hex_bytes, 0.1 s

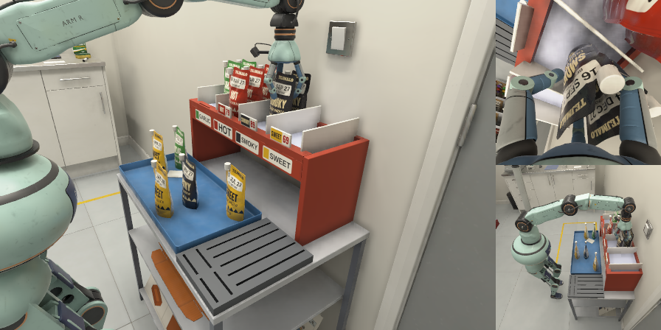R 109 215 937, 3 100 -2, 79 -1 62, 50, tips 0 -34 147, 29 17 147, -28 17 146. Base. Camera 571, 1 44 90, 100 -2 0

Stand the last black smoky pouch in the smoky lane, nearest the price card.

8008008008008008009EC8008008007F37F780380F7F2800800800800
